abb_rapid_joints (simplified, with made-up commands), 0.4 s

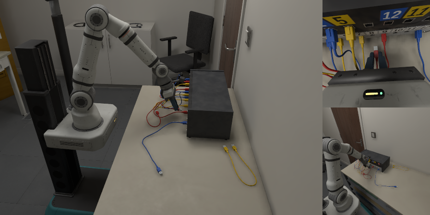R joints -14 13 127 -15 20 26, 526 95 56, 37 0 -93, 2 -100 1, 12. Torso joints 370. Base. Camera 629 -1067 745, -13 85 -51, 99 15 -1
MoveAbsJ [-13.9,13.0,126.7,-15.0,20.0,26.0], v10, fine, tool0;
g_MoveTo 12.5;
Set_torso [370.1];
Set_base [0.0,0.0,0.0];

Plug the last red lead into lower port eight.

MoveAbsJ [-13.9,14.6,125.2,-18.4,16.3,28.8], v80, fine, tool0;
g_MoveTo 0.0;
